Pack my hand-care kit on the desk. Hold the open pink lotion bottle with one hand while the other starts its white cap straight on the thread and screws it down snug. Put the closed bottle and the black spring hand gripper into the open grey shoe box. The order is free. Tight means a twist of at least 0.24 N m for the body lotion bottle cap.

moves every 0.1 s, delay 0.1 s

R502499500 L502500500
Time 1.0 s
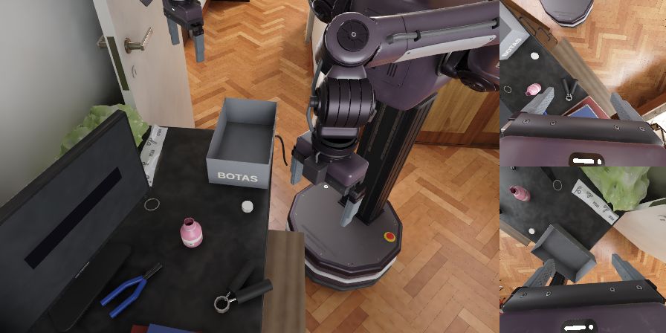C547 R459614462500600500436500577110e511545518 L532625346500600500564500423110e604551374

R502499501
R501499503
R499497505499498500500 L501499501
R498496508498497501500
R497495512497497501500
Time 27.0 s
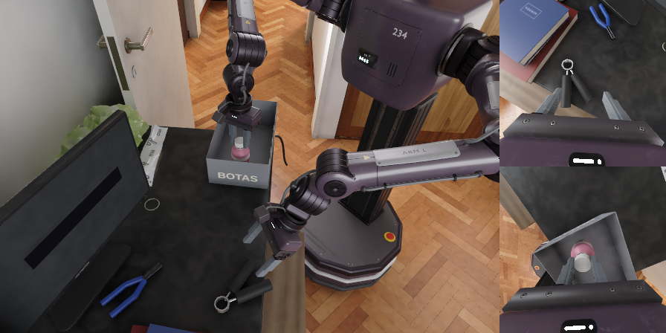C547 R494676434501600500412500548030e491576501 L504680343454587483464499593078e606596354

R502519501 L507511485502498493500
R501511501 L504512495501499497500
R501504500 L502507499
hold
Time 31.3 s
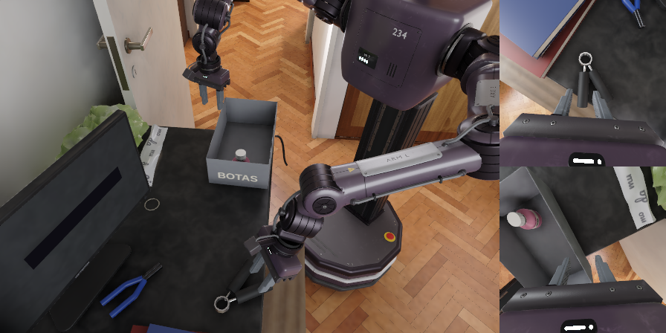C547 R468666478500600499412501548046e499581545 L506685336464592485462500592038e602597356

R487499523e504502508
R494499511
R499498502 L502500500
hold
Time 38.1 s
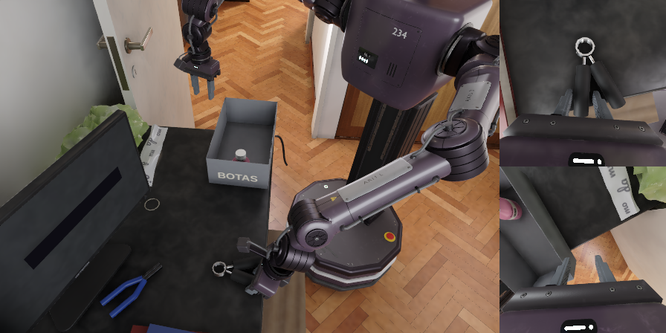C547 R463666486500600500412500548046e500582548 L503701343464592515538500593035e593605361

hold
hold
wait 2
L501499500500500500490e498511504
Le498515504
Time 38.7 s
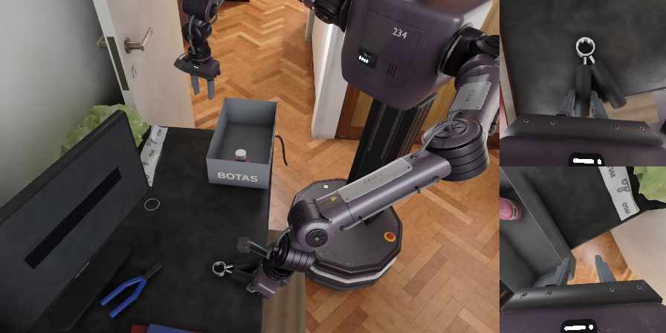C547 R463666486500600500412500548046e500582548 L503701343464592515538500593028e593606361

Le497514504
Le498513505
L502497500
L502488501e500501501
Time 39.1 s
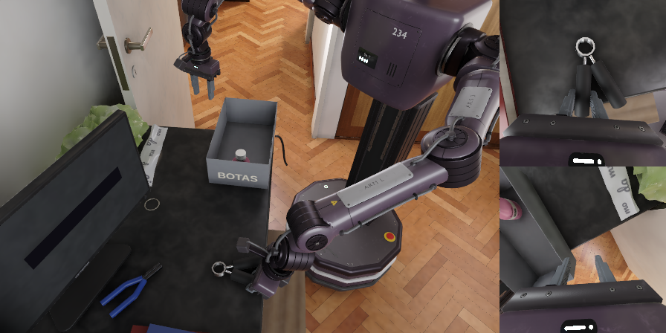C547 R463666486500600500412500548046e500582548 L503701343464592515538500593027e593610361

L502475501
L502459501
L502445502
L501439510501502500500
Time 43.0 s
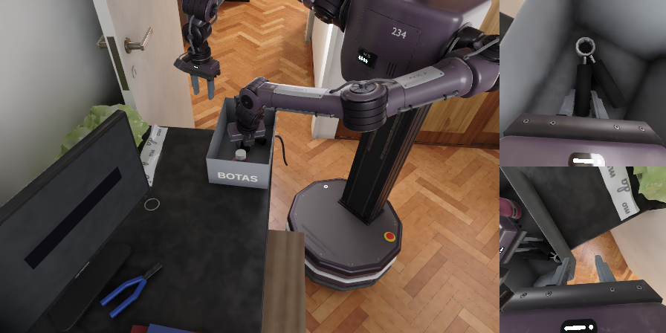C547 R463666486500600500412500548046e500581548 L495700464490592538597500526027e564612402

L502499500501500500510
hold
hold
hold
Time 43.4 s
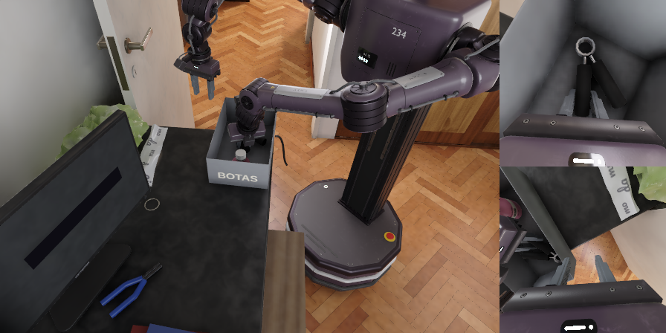C547 R463666486500600500412500548046e500581548 L496700465491592538597499526034e564612402

hold
hold
hold
L501495499
L501487500
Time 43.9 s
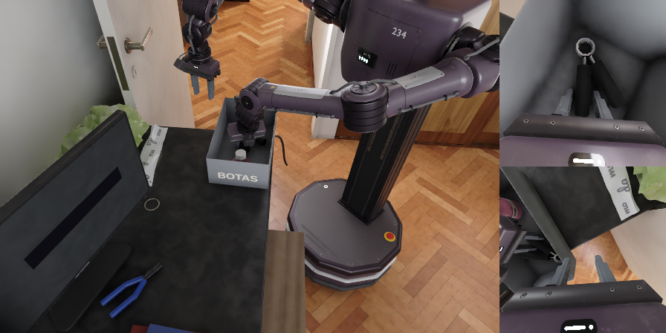C547 R463666486500600500412500548046e500581548 L495699464491592538597499526037e564612401

L502478500
L502471500
L502460500
L503449499
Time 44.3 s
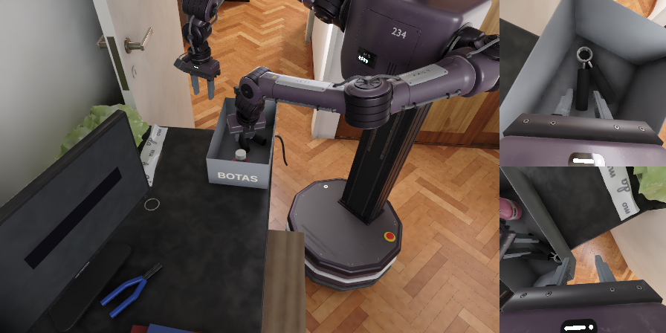C547 R463666486500600500412500548046e500581548 L496687465490592538597499526037e564605398

L507446498
L513449497
L516460495
L517475495
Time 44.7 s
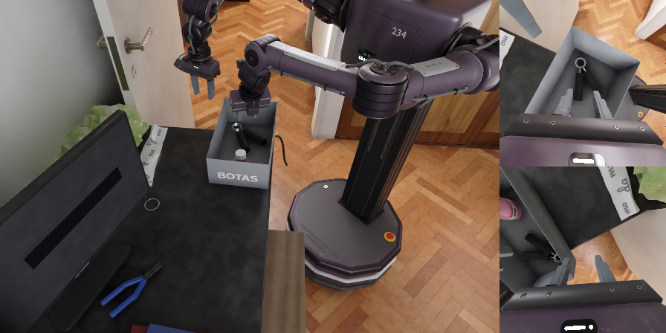C547 R463666486500600500412500548046e500581548 L501664463490592538597500526037e566595392

R501499500 L513488497500500500500
hold
L502499500
hold
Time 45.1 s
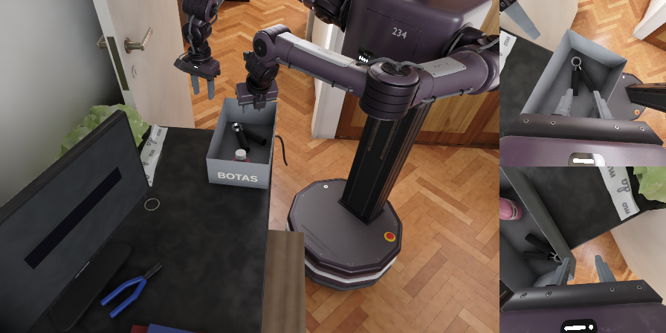C547 R463666486500600500412500548046e500581548 L503663462490592538597500526037e567594389

hold
hold
hold
hold
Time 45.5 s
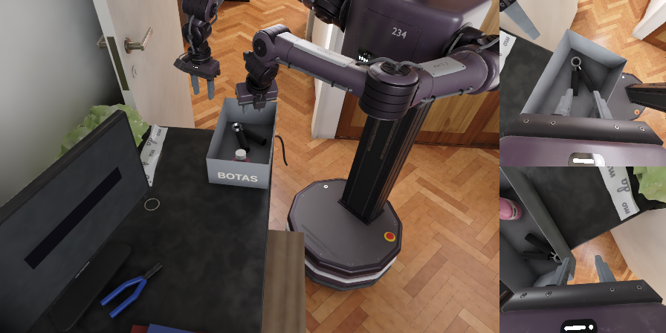C547 R463666486500600500412500548046e500581548 L503663462490592538597500526037e568594389

hold
hold
hold
hold
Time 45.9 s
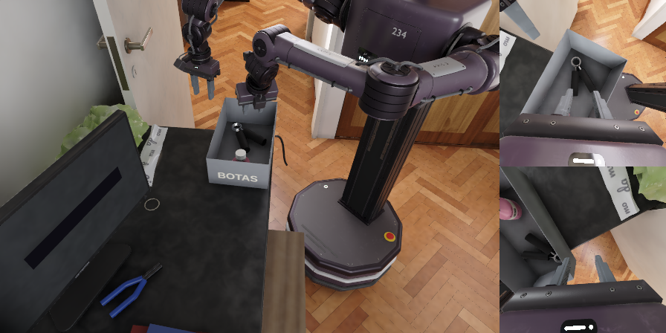C547 R463666486500600500412500548046e500581548 L503663462490592538597500526037e567594389

done
